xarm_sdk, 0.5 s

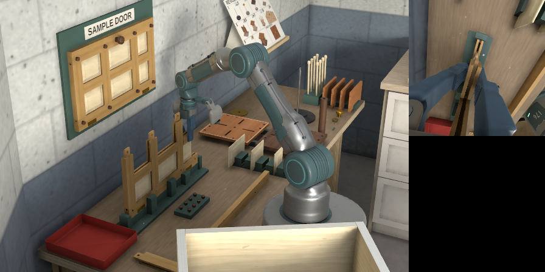R 613 -261 189, 0 -1 -100, -100 3 0, 18. Base. Camera -508 1792 1310, 41 -80 -43, -89 -45 0
arm.set_servo_cartesian([612.9, -260.6, 189.0, -179.8, -0.6, -91.5])
arm.set_gripper_position(174)
base.move(0.0, 0.0, 0.0)

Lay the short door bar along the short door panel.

arm.set_servo_cartesian([612.8, -256.9, 187.8, -179.8, -0.5, -91.5])
arm.set_gripper_position(270)
base.move(0.0, 0.1, 0.0)
